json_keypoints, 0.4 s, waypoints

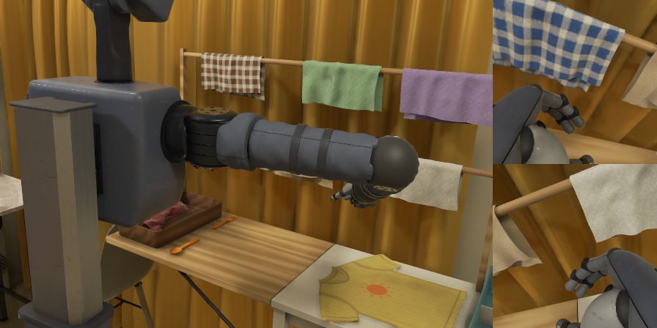R 539 -362 229, 36 75 -56, 90 -43 0, 34, tips 15 23 125, 24 71 125, 6 71 125, -10 40 66, -22 39 60. L 586 81 233, 17 -81 -56, -98 -22 2, 34, tips 15 -22 124, 23 -71 125, 6 -71 125, -10 -40 66, -21 -39 60. Base. Camera -715 -689 680, 86 43 -28, 46 -89 4
{"right": {"points": [496.6, -452.4, 296.1, 514.9, -350.7, 229.6, 563.5, -373.7, 229.4], "thumb": [15.2, 22.6, 124.6], "index": [23.9, 71.2, 125.2], "middle": [6.4, 71.4, 125.0], "ring": [-9.8, 40.3, 65.9], "little": [-21.5, 39.1, 59.7]}, "left": {"points": [565.8, 178.5, 301.1, 559.7, 75.6, 234.0, 612.3, 87.3, 232.8], "thumb": [15.1, -22.3, 124.5], "index": [23.3, -71.0, 125.3], "middle": [6.2, -71.4, 125.4], "ring": [-10.0, -40.1, 65.8], "little": [-21.3, -38.8, 59.5]}, "base": [0.0, 0.0, 0.000]}

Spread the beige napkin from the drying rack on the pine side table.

{"right": {"points": [500.6, -426.4, 299.4, 555.5, -328.1, 249.8, 595.2, -364.3, 251.1], "thumb": [15.3, 22.4, 124.6], "index": [24.2, 70.9, 125.1], "middle": [6.3, 71.5, 125.0], "ring": [-9.8, 40.3, 66.0], "little": [-21.4, 39.1, 59.8]}, "left": {"points": [565.7, 144.2, 299.2, 596.7, 35.7, 250.1, 643.8, 62.0, 251.5], "thumb": [15.2, -21.8, 124.5], "middle": [6.2, -71.5, 125.5], "ring": [-10.0, -40.2, 65.8], "little": [-21.0, -38.8, 59.6]}, "base": [0.0, 0.0, -0.001]}
